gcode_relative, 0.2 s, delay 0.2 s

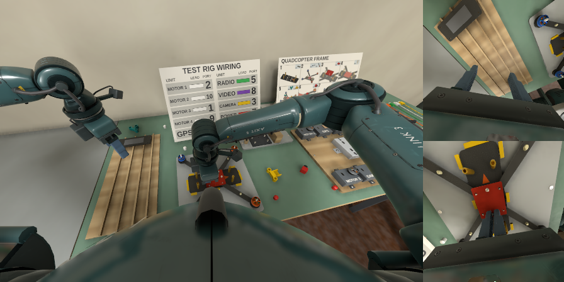R 337 15 33, 0 0 -100, -98 -21 0, 5. L 376 286 149, 1 0 -100, -58 -81 0, 68. Base. Head 0 48. Camera 108 0 476, 67 0 -74, 0 -100 0

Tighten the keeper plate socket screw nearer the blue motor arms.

T1 G91 G1 X0.0 Y0.0 Z0.0 A0.0 B0.0 C-25.7 S0.5
